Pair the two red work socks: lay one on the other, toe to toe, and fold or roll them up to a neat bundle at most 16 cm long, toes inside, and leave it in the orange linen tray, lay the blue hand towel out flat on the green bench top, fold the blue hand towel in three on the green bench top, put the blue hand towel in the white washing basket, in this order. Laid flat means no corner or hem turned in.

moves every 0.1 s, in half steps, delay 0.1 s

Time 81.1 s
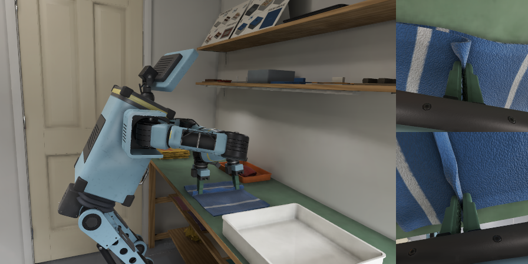C510 R508629564500600500538500407006e537555495 L557631584518598490537484408004e487561636

L500500500498500500500
R502500500500498500540 L500500500498500500540
R502498500500498500540 L500496502500500500540
R500496500500500500540 L498492504500500500540
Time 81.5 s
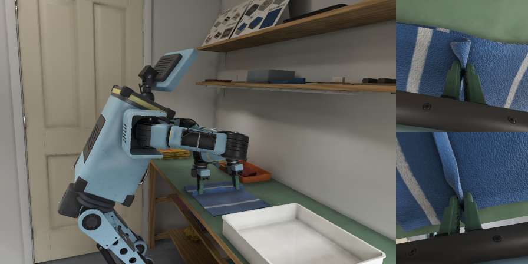C510 R508629564500600500538500408023e537555495 L557631584518598489537483408022e487561636

R500494502500500500529 L499490506500500500530
R500494502 L499488506
R500478500e502480500 L497474504
R498456500 L495456505
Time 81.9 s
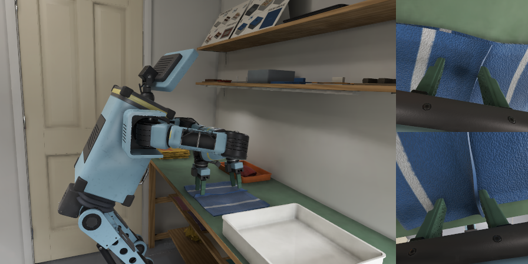C510 R508627564500600500538500408052e537552495 L557627585518598489537483408052e487559638

R488438514502500500500 L486440516509500505500e502452514
R476428531504500502500 L476432531519498510500
R467438540506498503500 L472442538524496513500
R465456541506496503500 L472460538524496513500
